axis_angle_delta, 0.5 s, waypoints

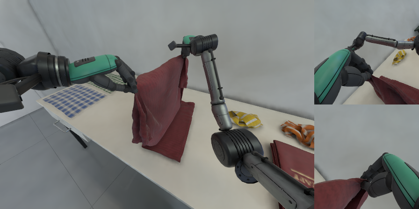R 748 -140 1150, 65 0 -76, 76 1 65, 0, tips 14 34 123, 21 47 125, 3 47 125, -12 47 122, -28 49 109. L 404 71 1142, 30 -52 -80, -40 69 -60, 0, tips 14 -47 123, 23 -51 125, 4 -51 126, -12 -47 122, -27 -49 109. Base. Head 0 32. Camera 149 0 1296, 77 0 -63, 0 -100 0

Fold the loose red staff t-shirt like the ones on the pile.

right position: 0.1 -0.1 -0.2; rotation: -0.26 0.96 -0.09 0.1; thumb: 0.5 3.2 -1.6; index: -0.2 -1.8 -0.9; middle: 0.2 -0.9 -0.5; ring: 0.0 0.0 0.0; little: 0.0 0.1 0.0
left position: 0.1 0.0 -0.1; rotation: 0.05 0.99 0.14 0.1; thumb: 0.5 -3.0 -1.8; index: -0.3 1.7 -0.9; middle: 0.1 1.1 -0.6; ring: 0.0 0.0 0.0; little: 0.0 0.0 0.0
base: 2.1 3.4 0.1
